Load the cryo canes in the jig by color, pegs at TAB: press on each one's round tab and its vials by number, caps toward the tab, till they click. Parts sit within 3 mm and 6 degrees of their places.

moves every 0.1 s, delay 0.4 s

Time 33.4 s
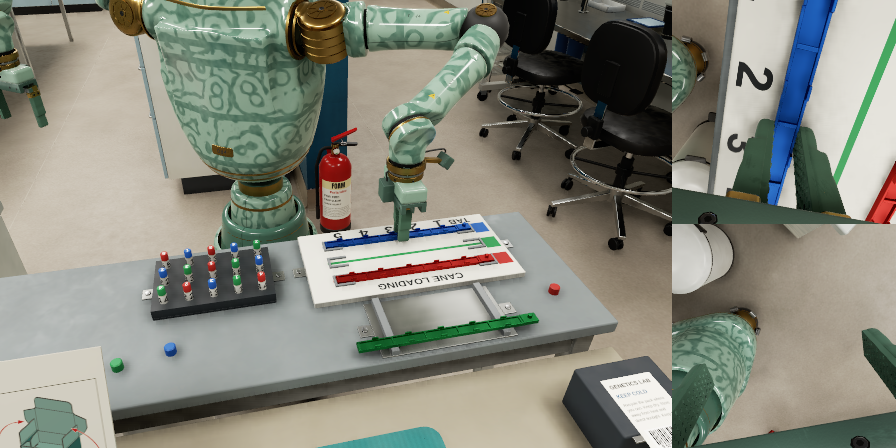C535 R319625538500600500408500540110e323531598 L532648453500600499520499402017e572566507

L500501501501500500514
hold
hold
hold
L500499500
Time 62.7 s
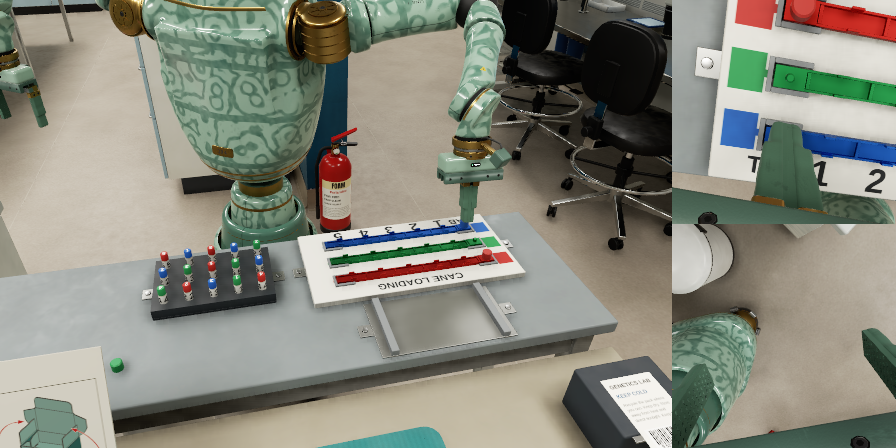C535 R319625538500600500408500540110e323531598 L564642457503597478401500486000e574561535

L501513500
L501514499
hold
hold
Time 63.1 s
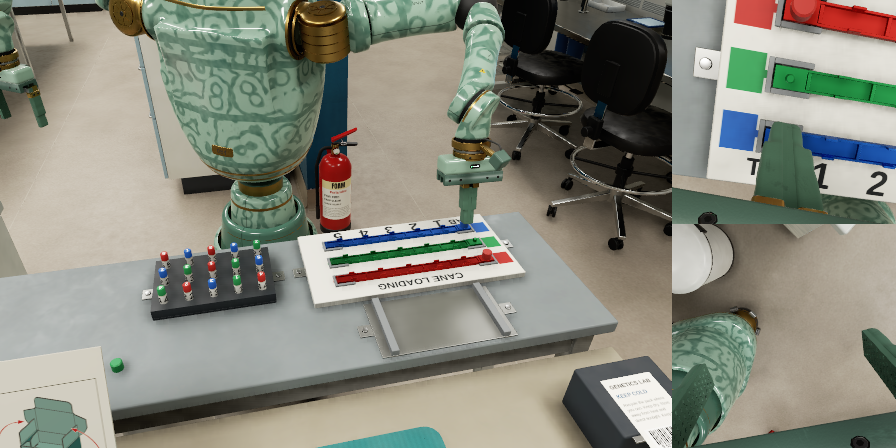C535 R319625538500600500408500540110e323531598 L564642456503597477401500486000e574563535

L500506500
L500499501
L500492501
L500487501
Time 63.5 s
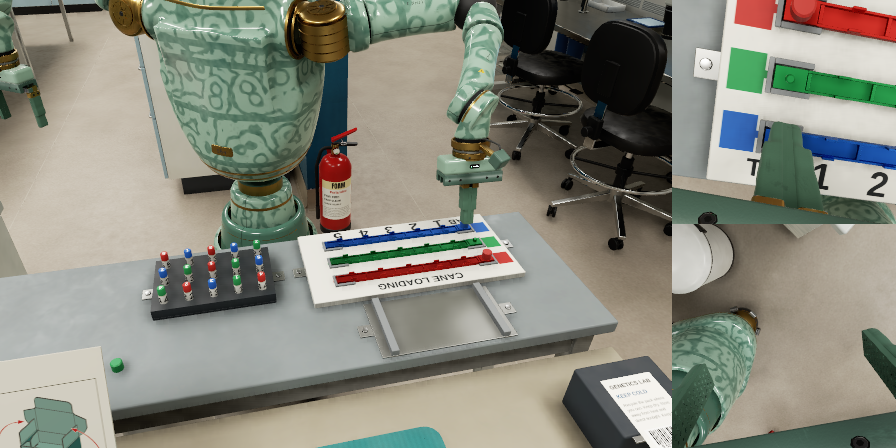C535 R319626538500600500408500540110e323531598 L564642456504597477401500486000e574563535

L498485500
L496487498500500500536
L486492491499501500500e501501494
L475497485498502500500e503505487
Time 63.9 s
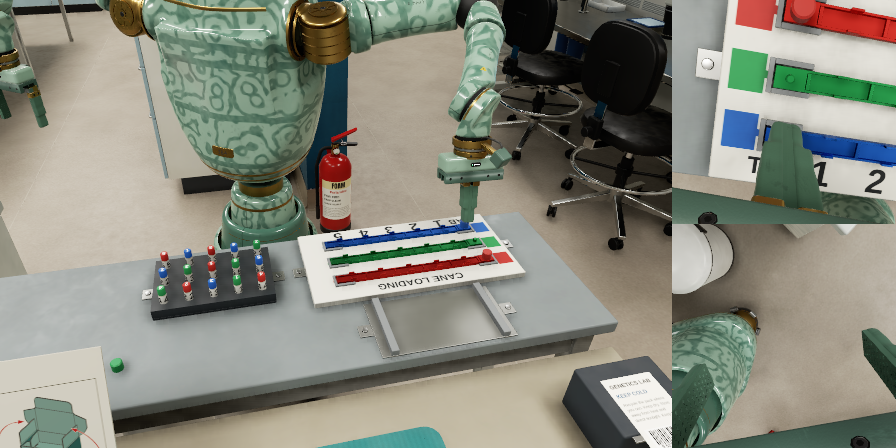C535 R319625538500600500408500540110e323531598 L564640457503597477401500486000e573561536

L463500479497502500500
L457500475497502500500
L453500473497502500500
L452500472497502500500
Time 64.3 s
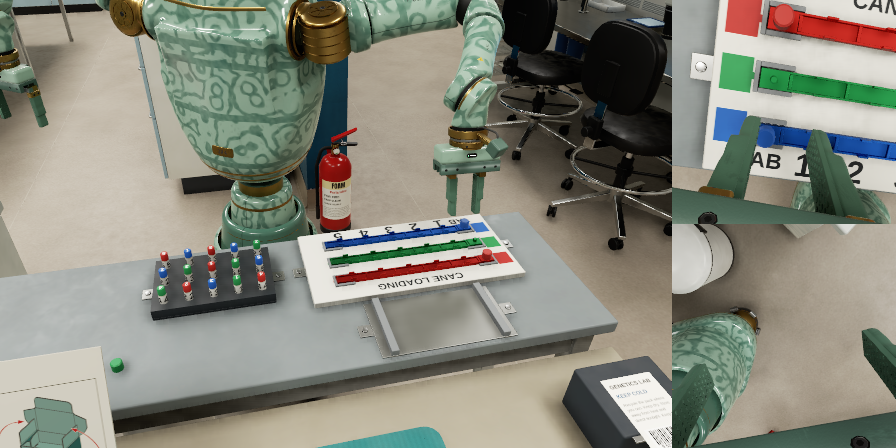C535 R319625538500600500408500540110e323531598 L558636453503597476401500487036e574561533

L451500472497502500500e497514456
L452500472497502500500
L452500472497503500500
L452500473497503500500
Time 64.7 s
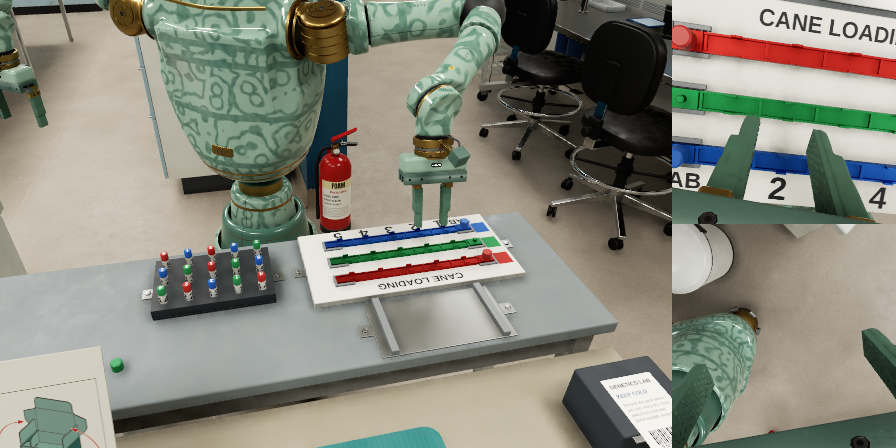C535 R319625538500600500408500540110e323531598 L539636442503596472401500490036e574563517

L452500473496502500500
L451500472496502501500
L452500472497502500500
L454500473497502500500
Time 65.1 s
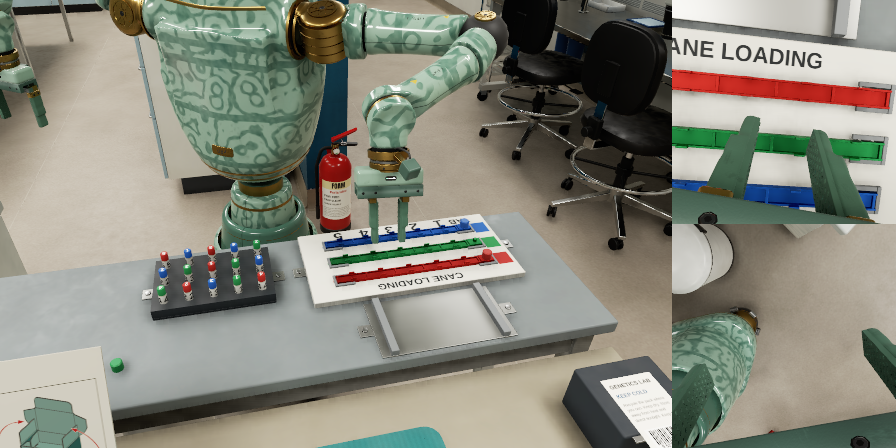C535 R319625538500600500408500540110e323531598 L519636431502595468400500494036e569570497

L452499473497502500500
L452499473497502500500e465510462
L453499473496502500500
L453500473496502500500
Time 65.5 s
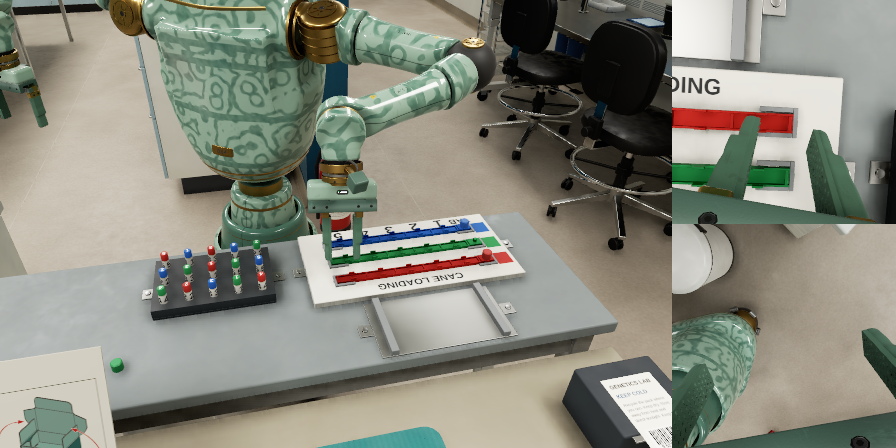C535 R319625538500600500408500540110e323531598 L498637420501593464400499496036e558577479

L452500473497503500500
L453499473497503500500
L453499472496502500500
L452500472496502501500
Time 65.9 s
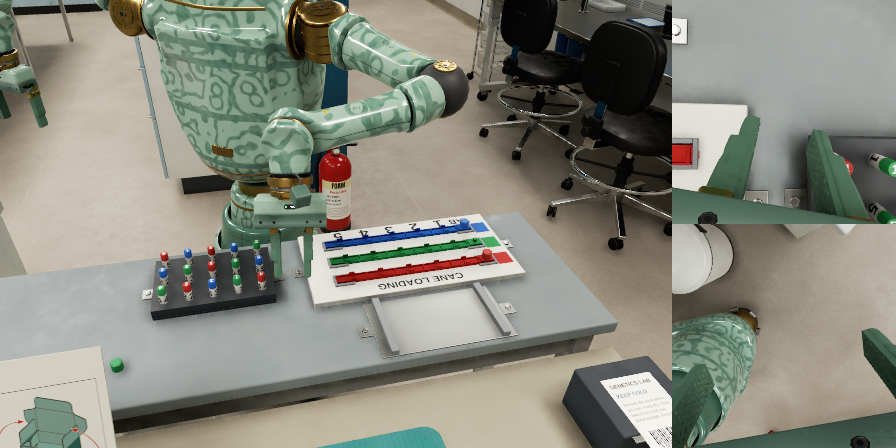C535 R319625538500600500408500540110e323531598 L478637408500592460400499499036e542581463

L453500473496502501500
L454501473496503500500
L453503472496503500500
L453504472497502500500
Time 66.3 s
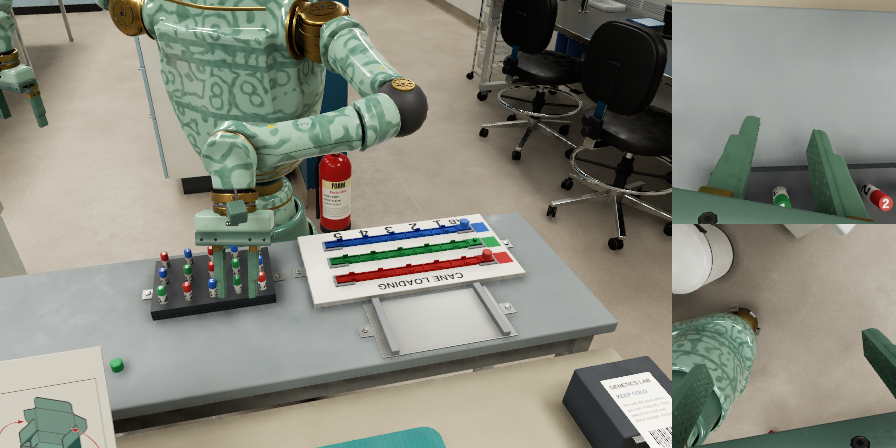C535 R319625538500600500408500540110e323531598 L457637397498590457400499502036e523584454

L454505473497502500500
L456506474496502500500
L464506479496503501500
L474504484496503501500
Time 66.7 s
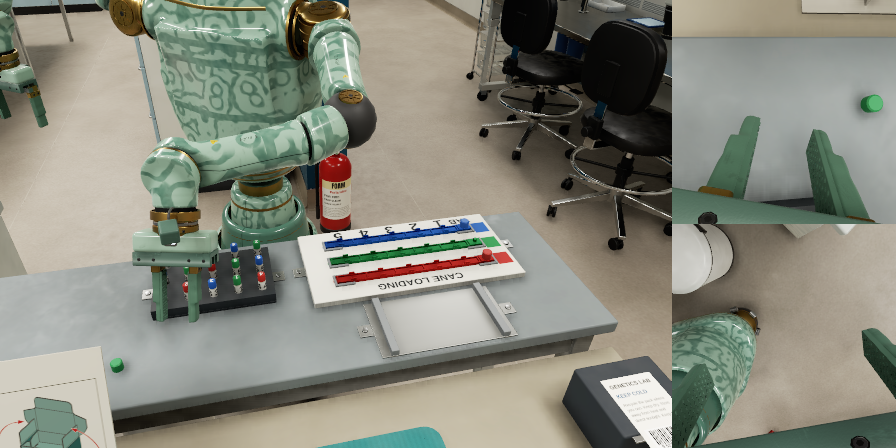C535 R319625538500600500408500540110e323531598 L437638385497588453400500505036e500587449

L487503490
L497502496497501500500
hold
L502500499
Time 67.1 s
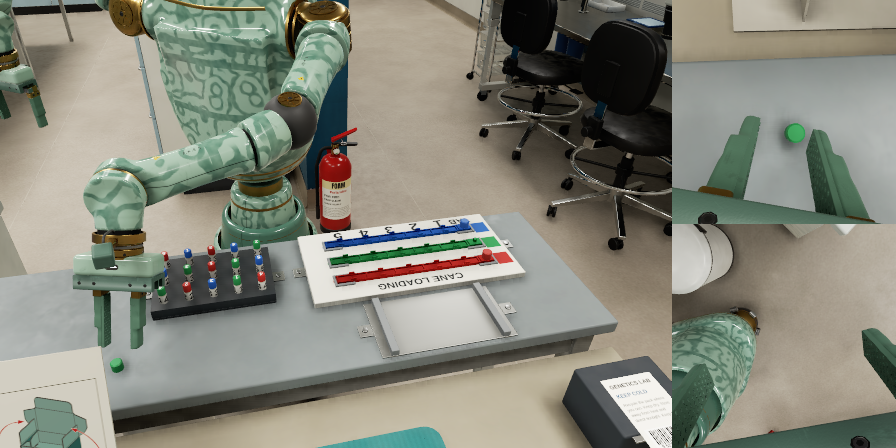C535 R319625538500600500408500540110e323531598 L421641377495587450400499509036e479587452

hold
hold
hold
hold
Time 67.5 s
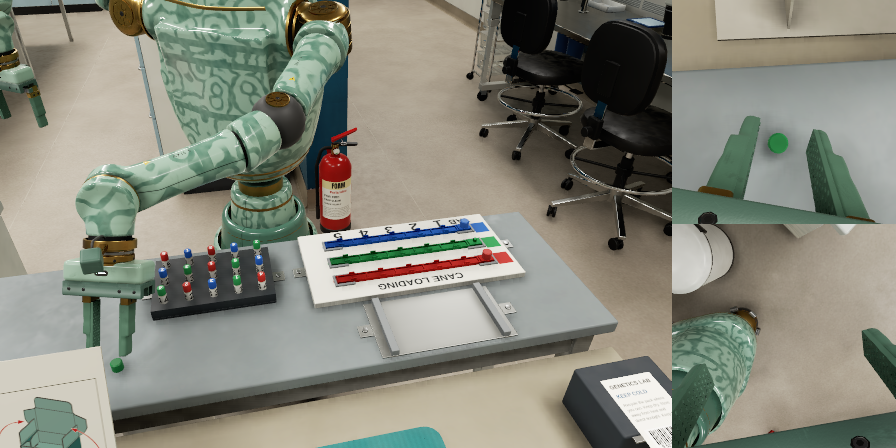C535 R319625538500600500408500540110e323531598 L420641376495585448400500510036e477588452

hold
L501499500
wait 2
L500499501
hold
L500502501
L500507502
L500512503501499500500
L500515502
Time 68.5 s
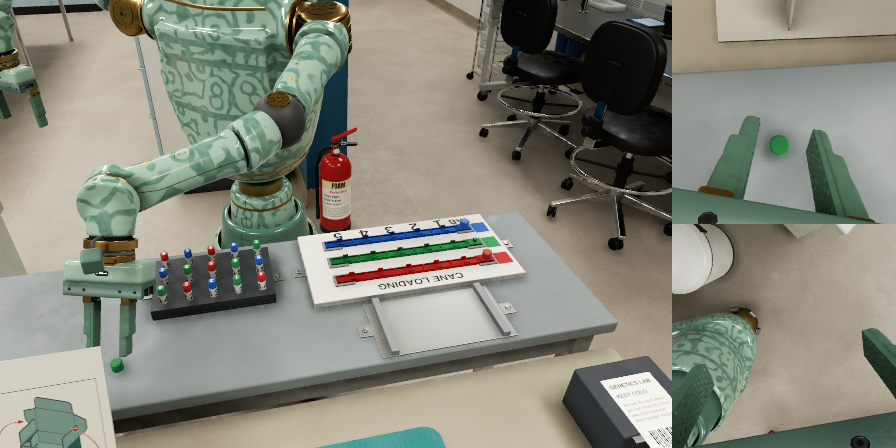C535 R319625538500600500408500540110e323531598 L420641376495585448400500510036e478588452

L500514501
L500511501
L500505501
hold
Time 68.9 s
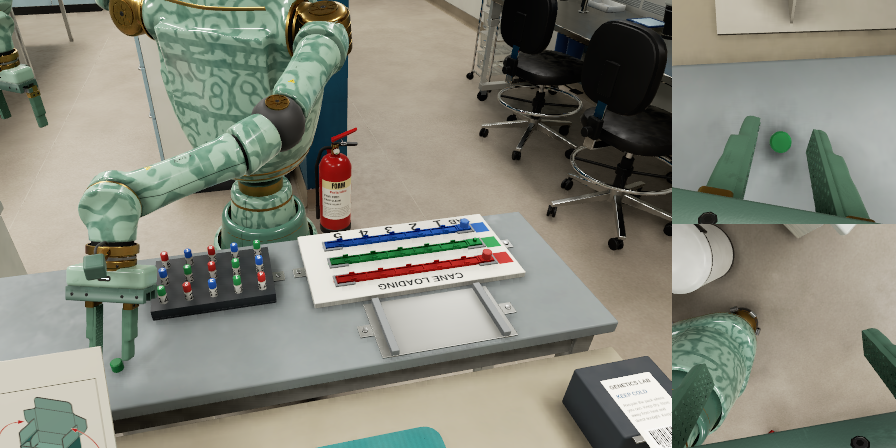C535 R319625538500600500408500540110e323531598 L420646376495586449400500509036e476590453

hold
hold
L500500500500500500464
hold
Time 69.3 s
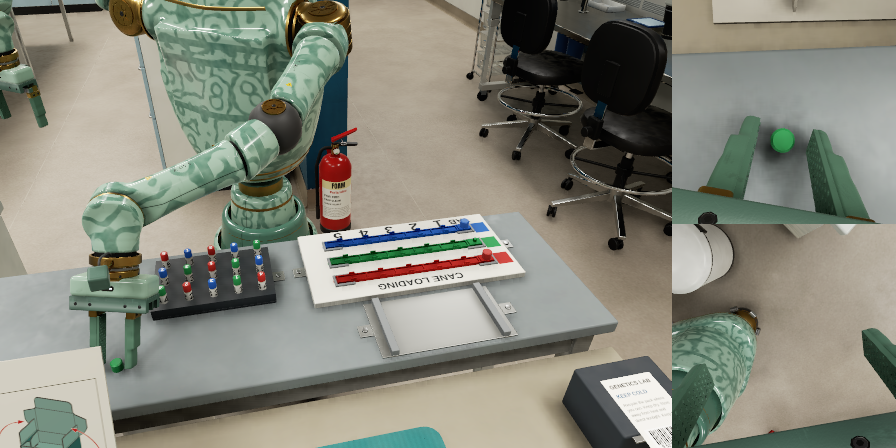C535 R319625538500600500408500540110e323531598 L420649376495586449400500509036e476591453

hold
hold
L501496500
L501489500
L504481502500499500500e511489495
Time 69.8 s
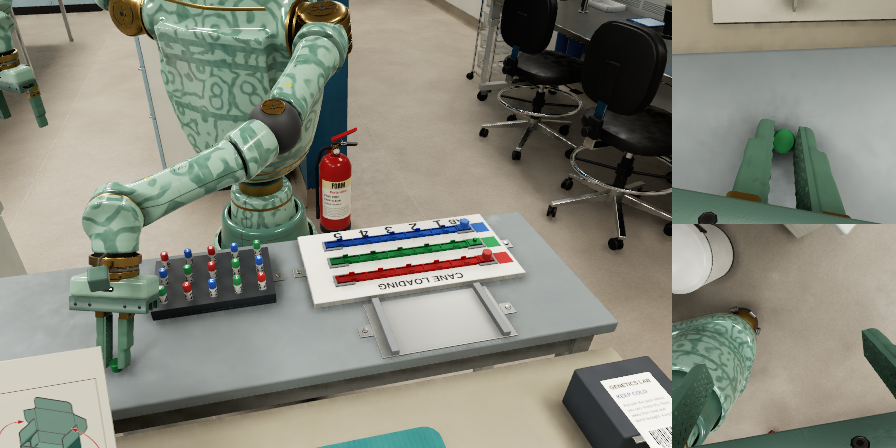C535 R319625538500600500408500540110e323531598 L420649376495586449400500509016e475591453

L510475506500497500500
L522478511500496500500
L534487516500495500500
L544495520500494500500
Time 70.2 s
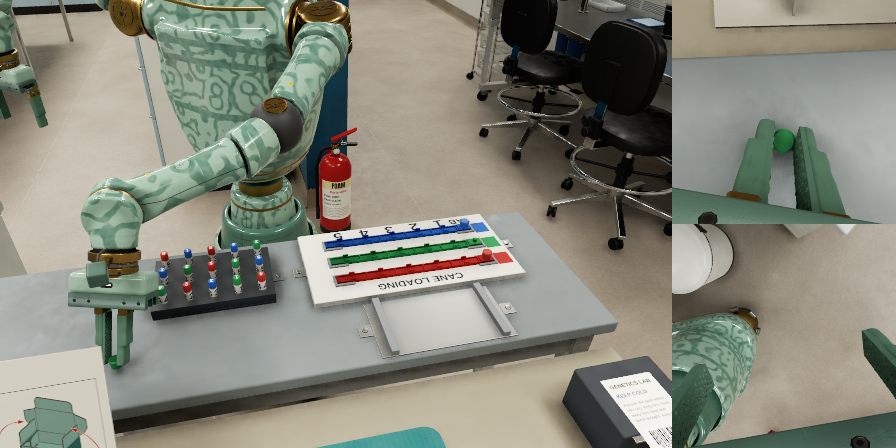C535 R319625538500600500408500540110e323531598 L420645377495586448400500508016e477589452

L548499523501493500500
L549500524501493500500
L550500524501493500500
L550501524501493500500
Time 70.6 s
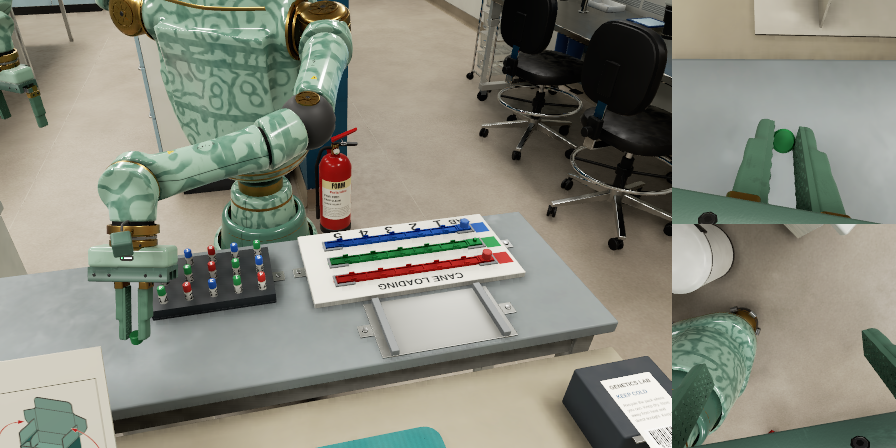C535 R319625538500600500408500540110e323531598 L433638383499585447400499501016e496587449

L551501525501493499500
L551500525501493499500
L550500524501493500500e544491518
L550500524501493500500
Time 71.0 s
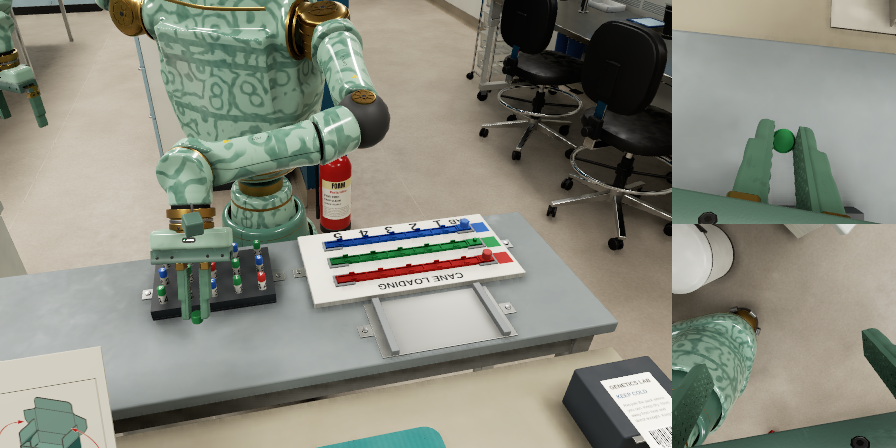C535 R319625538500600500408500540110e323531598 L454638392503585448400499492016e517587452

L550500524500493500500
L551500525500493499500
L550500524501493499500
L550500524501493500500
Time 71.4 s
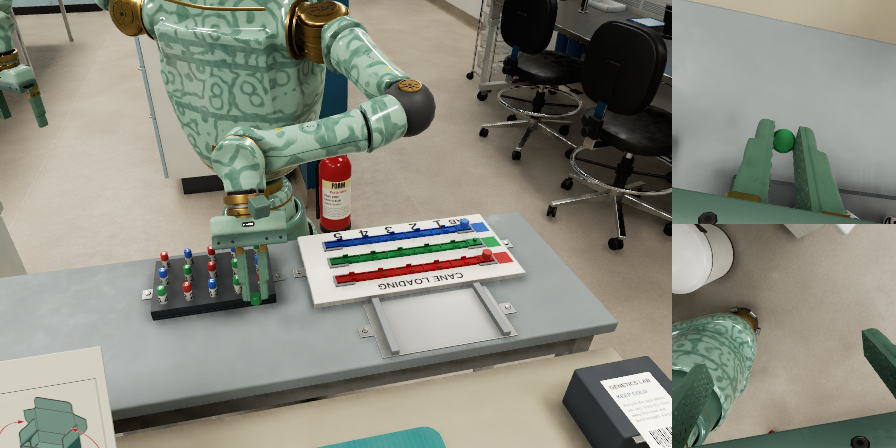C535 R319625538500600500408500540110e323531598 L474638402508585449402499482016e536584459

L550500524501493500500
L550500524500493500500
L550500524500493500500
L549500524501494500500
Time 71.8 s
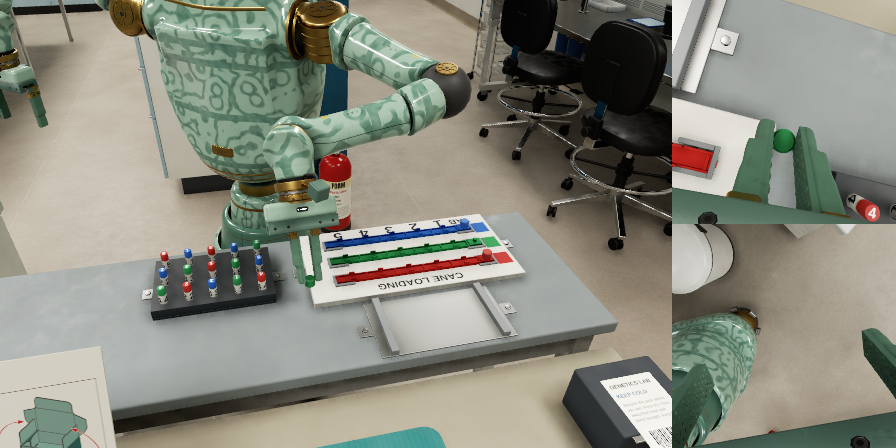C535 R319625538500600500408500540110e323531598 L495638412514585450404499473016e552580472

L549499524501494499500
L549500524500493499500
L549500525500493500500
L549500524500493500500e514485545
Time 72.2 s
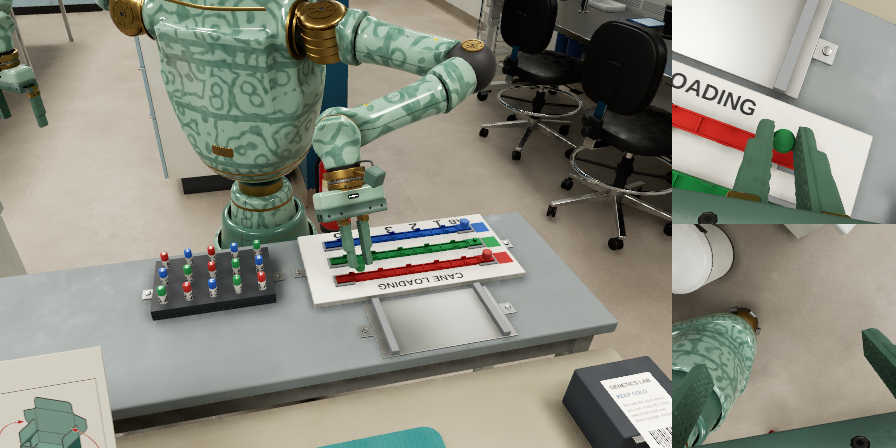C535 R319625538500600500408500540110e323531598 L516638422518586451407499464016e565574488

L549501524500493500500
L549502524500493500500
L550502525500494500500
L546502523500494500500e501488535
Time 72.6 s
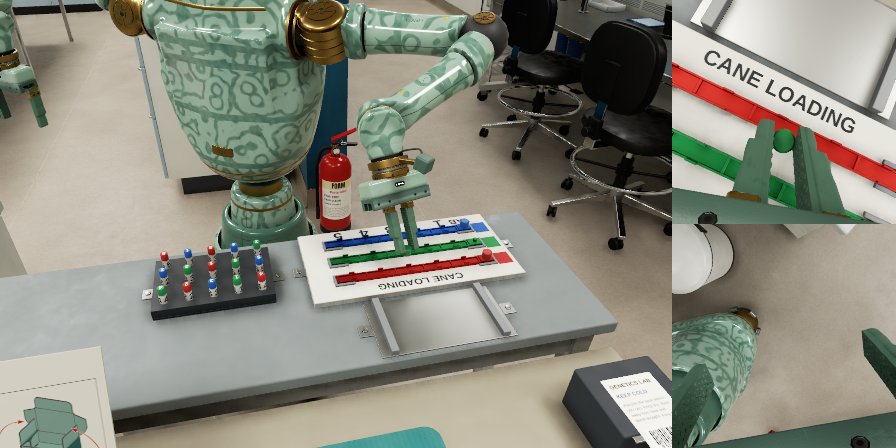C535 R319625538500600500408500540110e323531598 L537638432523585453411499455016e572567506

L542502521500493500500e500492530
L532502515500494500500e499495520
L519501509500496499500e499497510
L509501504501497499500e500499503
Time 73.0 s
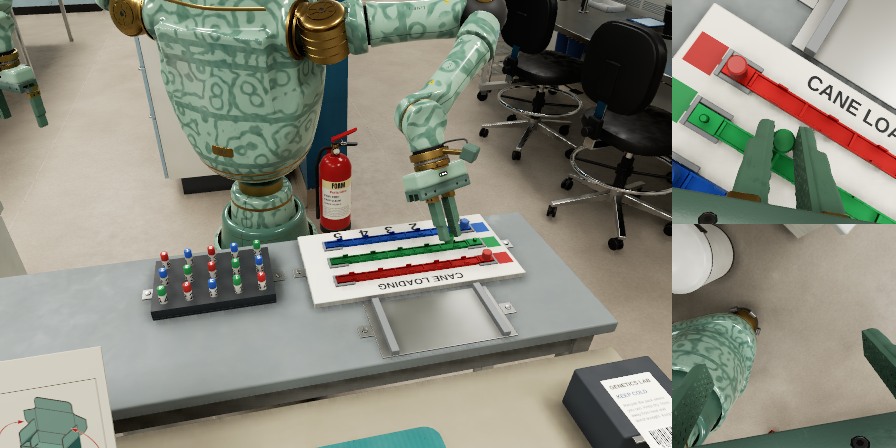C535 R319625538500600500408500540110e323531598 L557639441527585456415499447016e574561523

L503503502
L500504501
L500503500
L500502500
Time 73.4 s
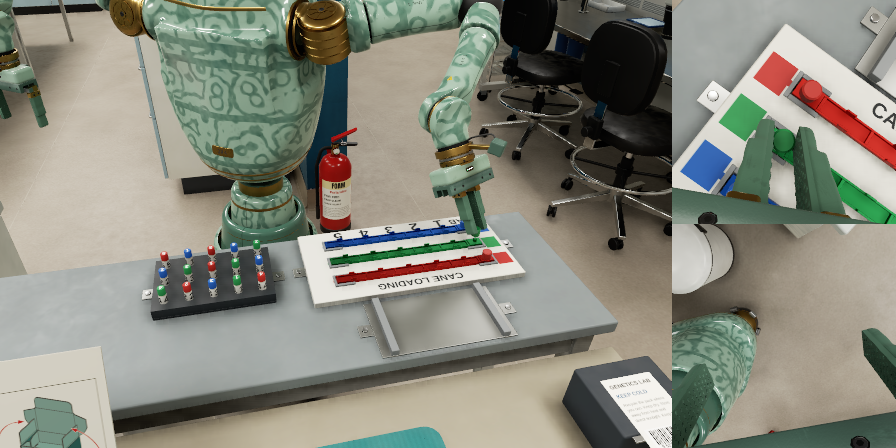C535 R319625538500600500408500540110e323531598 L567640446531585458419500441016e574559529

hold
hold
hold
L500501500
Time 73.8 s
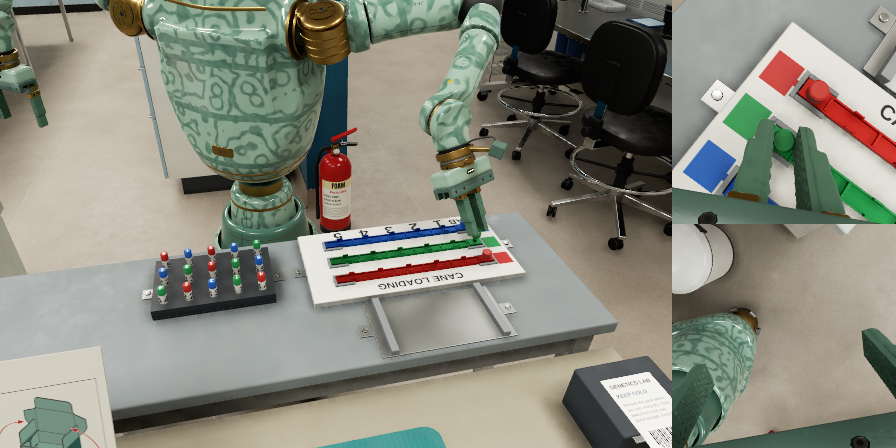C535 R319625538500600500408500540110e323531598 L567641446531586458420500441016e574560528

L499503500
L500504500
L500504500
L500504500
L500504500
L500502500
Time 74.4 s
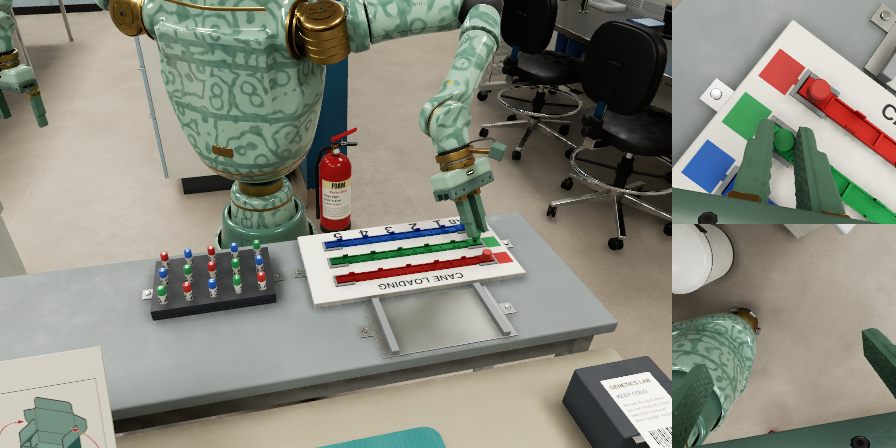C535 R319625538500600500408500540110e323531598 L567642446531586458420500441016e574560527

hold
hold
hold
L500500500500500500510
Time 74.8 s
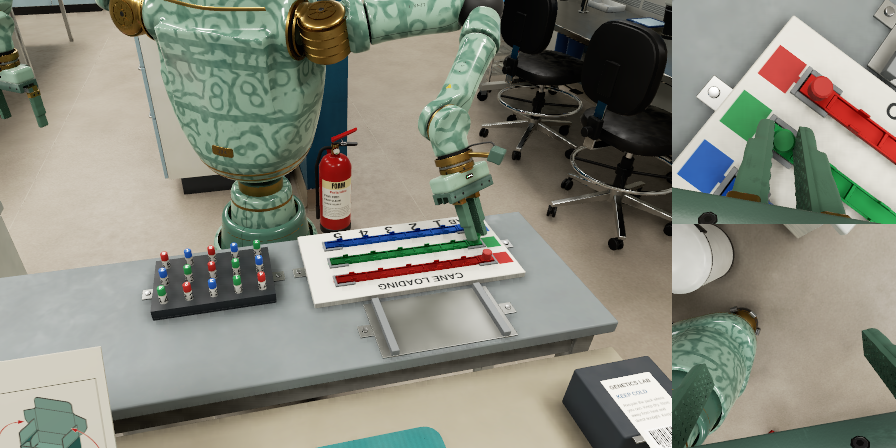C535 R319625538500600500408500540110e323531598 L567644446531586458420500441016e574560526

hold
hold
hold
L500499500
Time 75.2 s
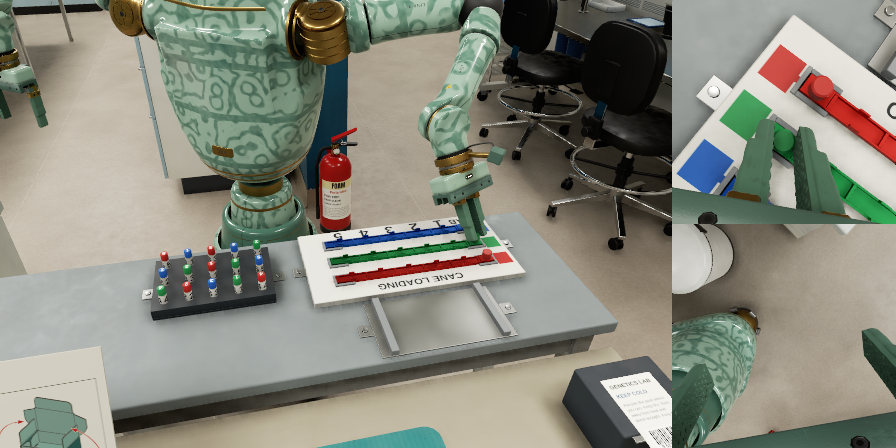C535 R319625538500600500408500540110e323531598 L567644446531585458420500441016e574560527

L501494499
L502490498
L502492499
L501496499
hold
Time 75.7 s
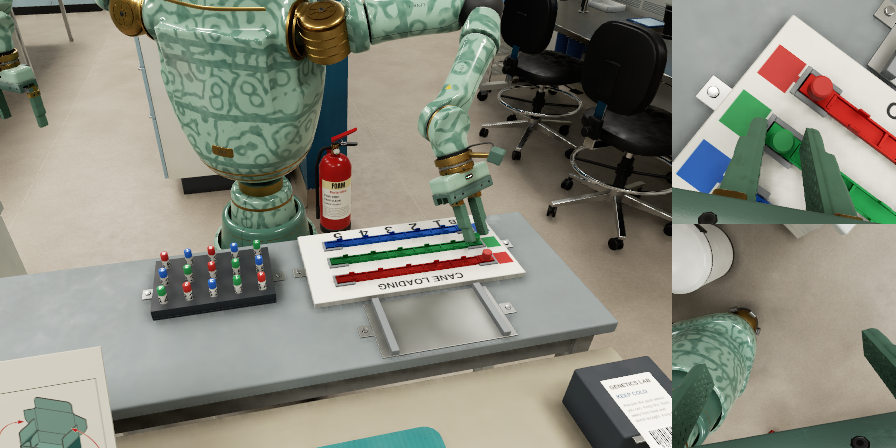C535 R319625538500600500408500540110e323531598 L567643446531585458420500441026e574560527

hold
L500499500500500500474
hold
hold
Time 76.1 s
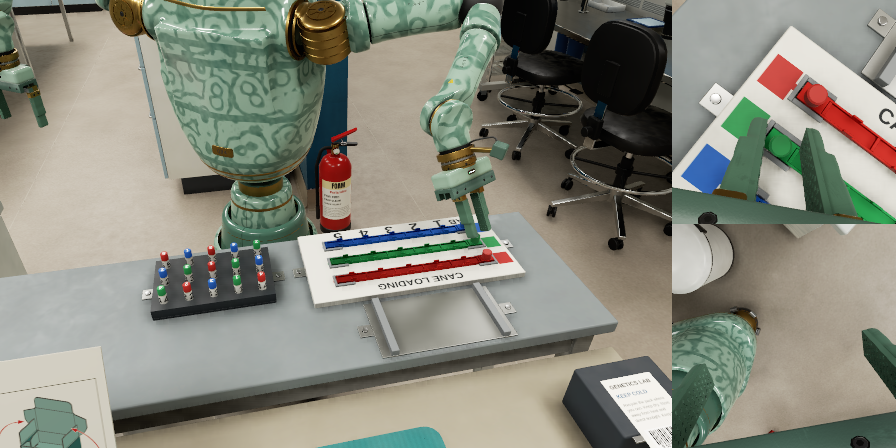C535 R319625538500600500408500540110e323531598 L567641445531585458420500441026e574559527

hold
L500501501
L500504500
L501507499
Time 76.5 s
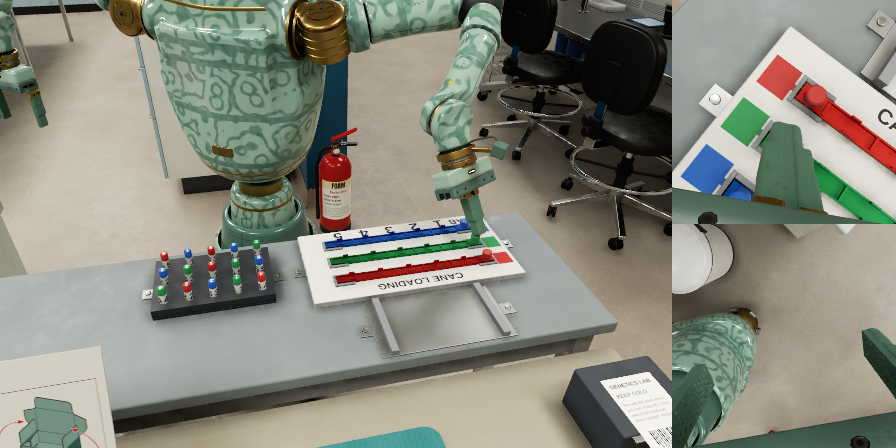C535 R319625538500600500408500540110e323531598 L567641445531585458420500441000e574559527

L501509499
L502512499501500501500
L502513499
L502513498
L502513498
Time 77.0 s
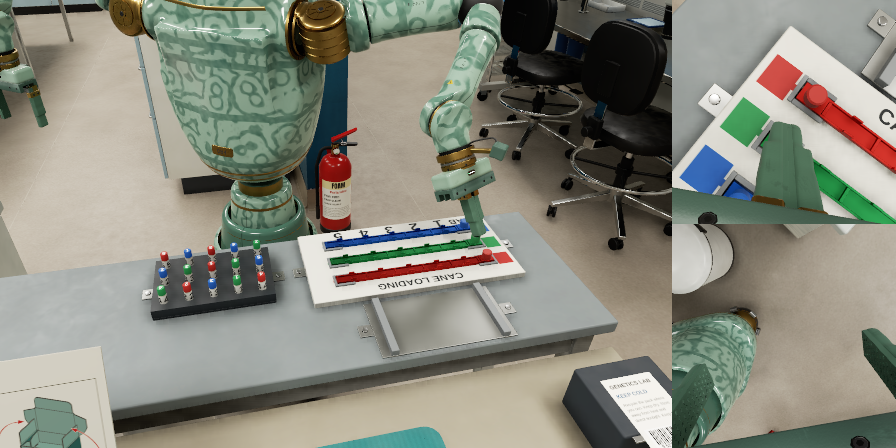C535 R319625538500600500408500540110e323531598 L567641445531585458420500441000e574559526

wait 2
L501506499e501504500
L500499500501500501500e500502503
L500492500e500498506
L498484500
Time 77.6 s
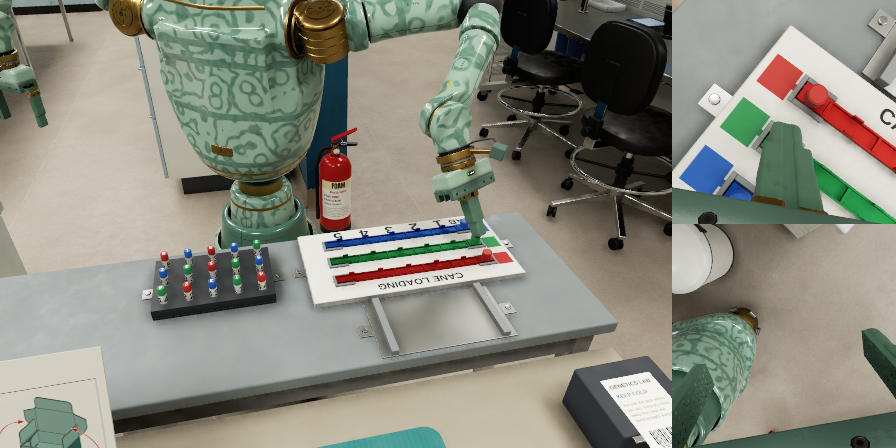C535 R319626538500600500408500540110e323531598 L567642445531585458419500441000e574559526

L492473498499501499500
L484467494498502499524
L470470488498503499500
L458477483498504499500e501505478
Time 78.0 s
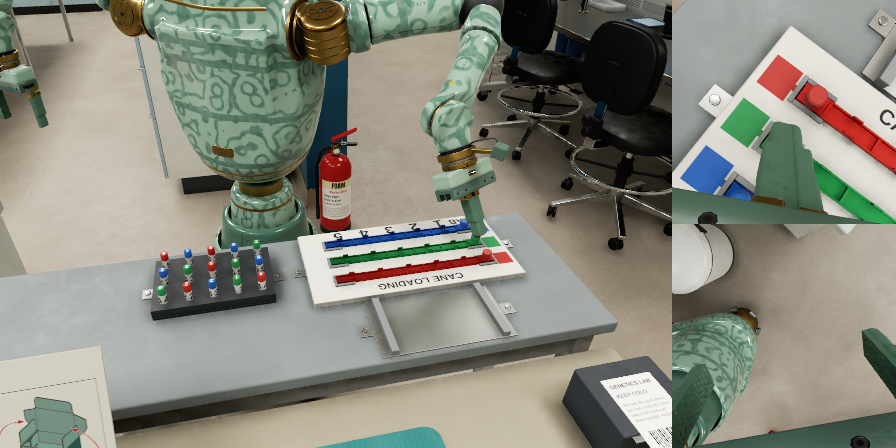C535 R319625538500600500408500540110e323531598 L567640445531586458419500441000e574559528

L449488481498504499500e502512467
L447496481498504499500
L447500484498504499500
L446500485498504499500
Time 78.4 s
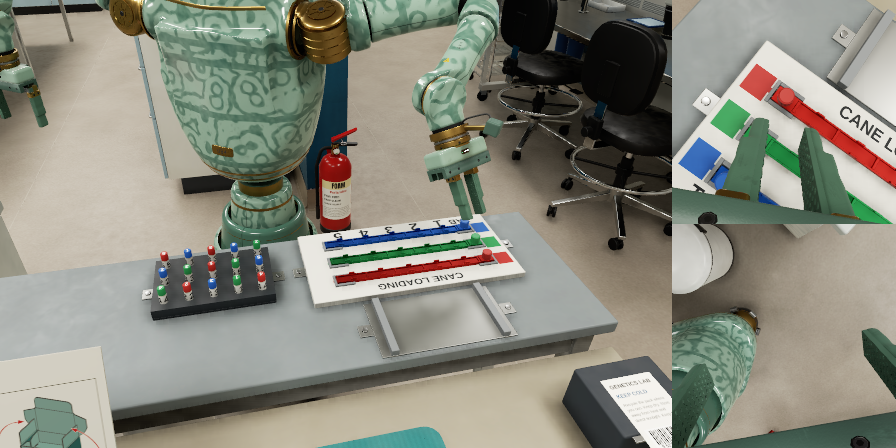C535 R319625538500600500408500540110e323531598 L558628442530584455418500443024e574557525

L446501488498504499500
L446501489498504499500
L445500491498504499500
L446500492497503499500
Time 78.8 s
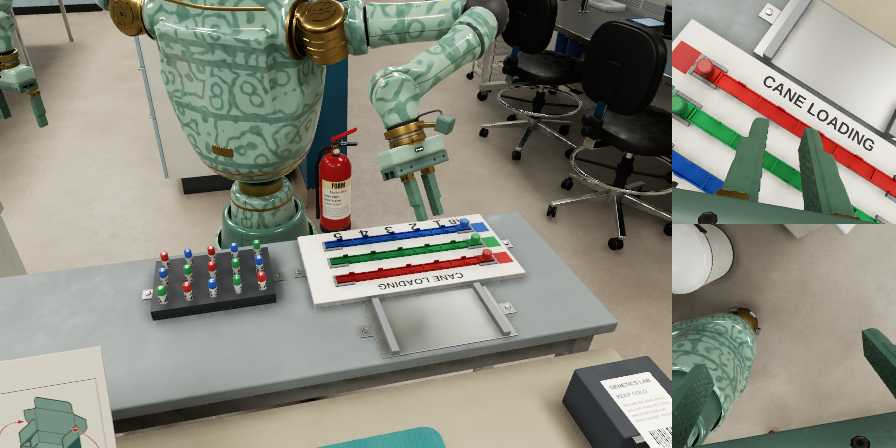C535 R319625538500600500408500540110e323531598 L536626435529582451414500448024e572564506

L445500494497503499500
L445500495498504499500e462523453
L445500497498504499500e458518456
L445500499498504499500e455515460
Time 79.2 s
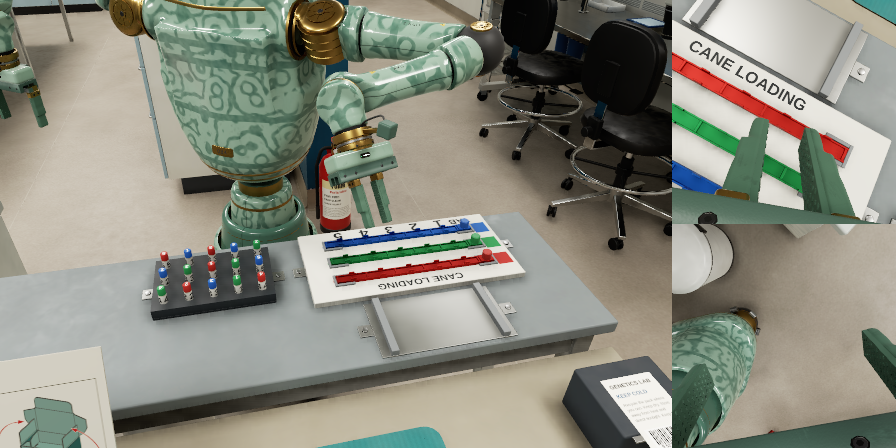C535 R319625538500600500408500540110e323531598 L513626431528581448412500453024e563575485

L444500501498504499500e450511463
L445500502498504499500
L448500504498504499500e450496471
L455500504498503500500e455489477
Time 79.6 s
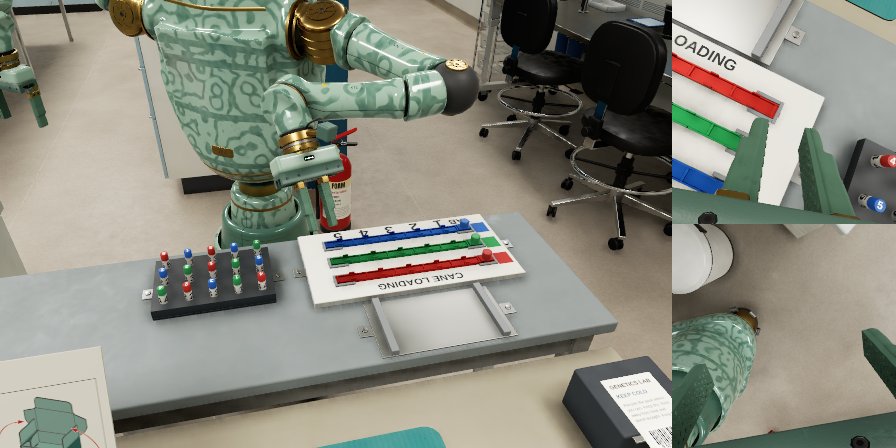C535 R319625538500600500408500540110e323531598 L490626429526578444409500458024e545584466

L470499503498503500500e470489486
L484499503e483494494
L494500502e494497498
L498500501500501500500
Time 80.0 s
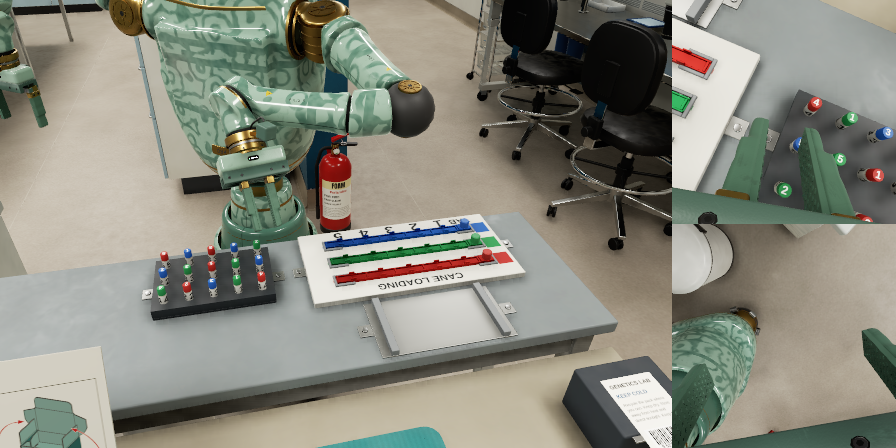C535 R319625538500600500408500540110e323531598 L467626430524576440407500463024e524583454

hold
hold
L494500496
L486502491
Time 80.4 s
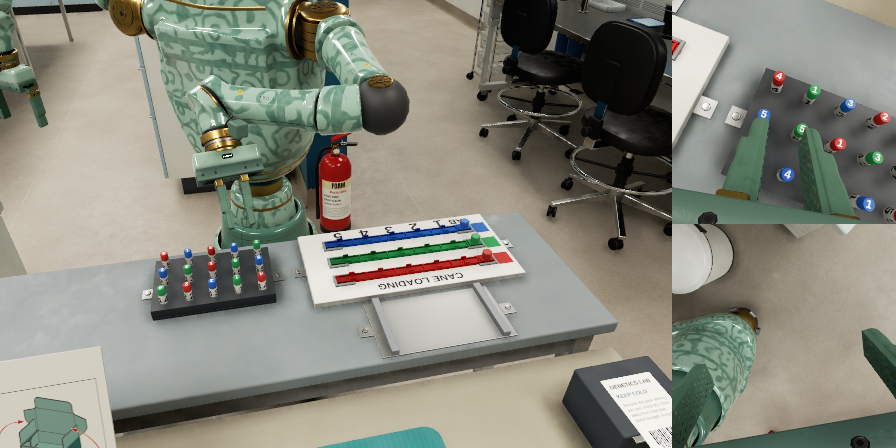C535 R319625538500600500408500540110e323531598 L461626431523575438406500465024e519581452

L475509485
L469515482
L474515486
L485512492
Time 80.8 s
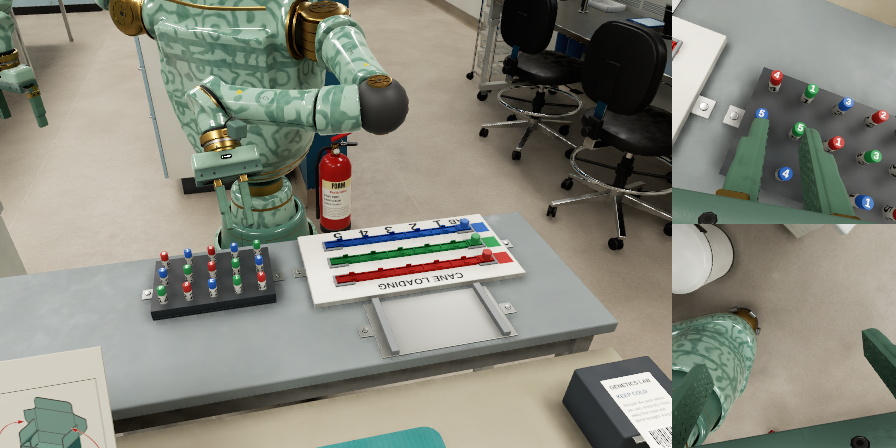C535 R319625538500600500408500540110e323531598 L459626430523575438406500465024e517582451

L494506497
hold
hold
hold
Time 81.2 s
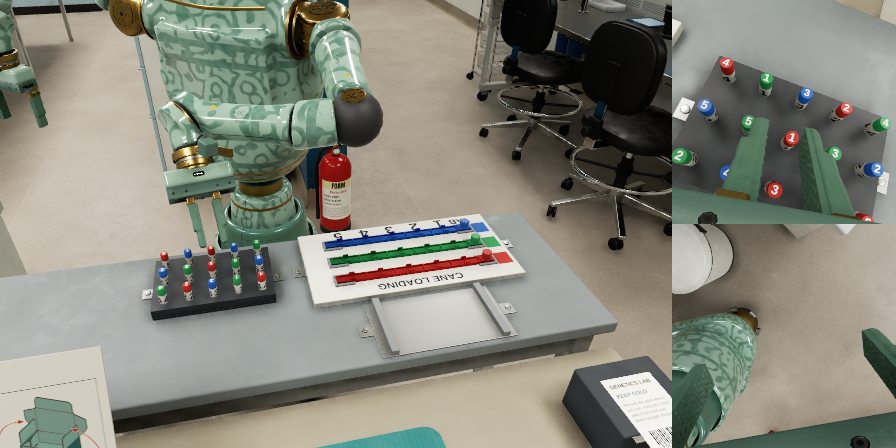C535 R319625538500600500408500540110e323531598 L448632424523576439406501465024e507587450

L501505501
L501510501
L501513501
L500514500500499500500
L500515501
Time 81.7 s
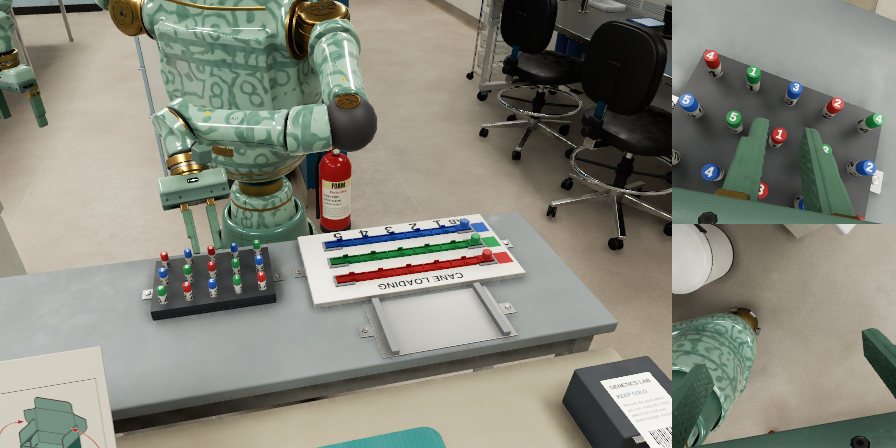C535 R319625538500600500408500540110e323531598 L447633423523575438406500465024e507588450

L500513501
L501509500
L501505500
hold
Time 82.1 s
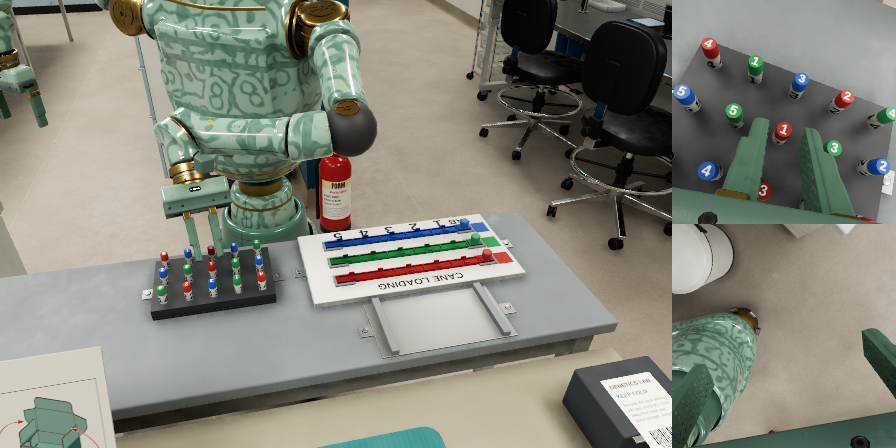C535 R319625538500600500408500540110e323531598 L447639423523575439407500465024e506592451

hold
L500499500500500500476
hold
hold
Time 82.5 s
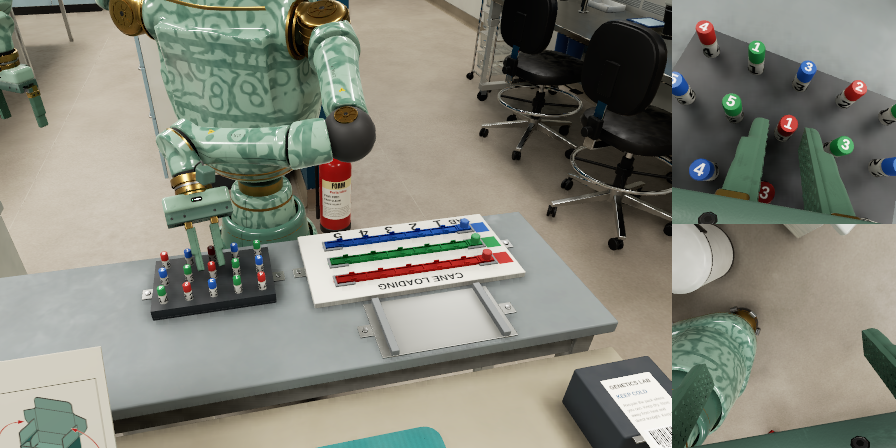C535 R319625538500600500408500540110e323531598 L447642423523575439407500465024e507594452

hold
L500499501
L500493501
L500485500500500501500
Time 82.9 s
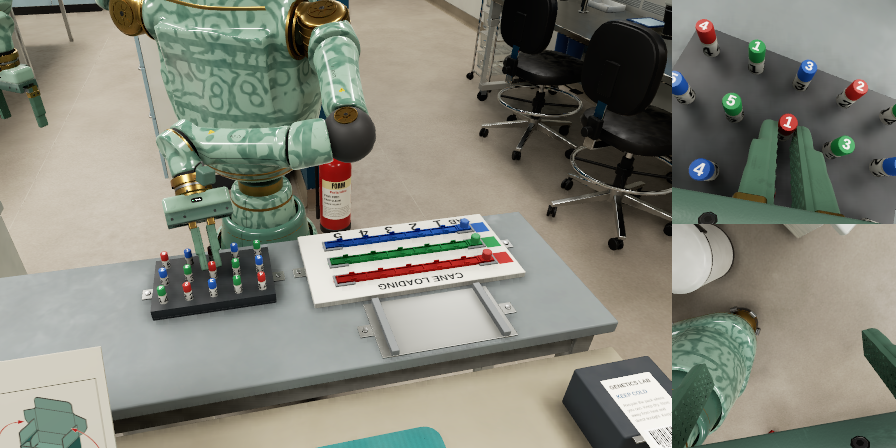C535 R319625538500600500408500540110e323531598 L447642423524575439407500465011e507594452

L501475500501498503500
L503468500503496505500
L510472501505492509500
L519482501507489512500e526491503
L530491502508488514500
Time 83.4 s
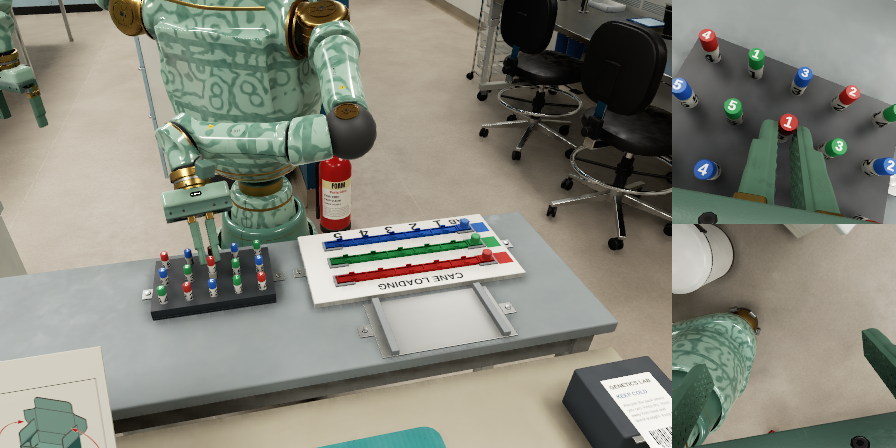C535 R319625538500600500408500540110e323531598 L447637423523576439407499464011e507590451

L539497503508488515500
L546499504508488515500
L548500505508488514500
L548500505508487514500
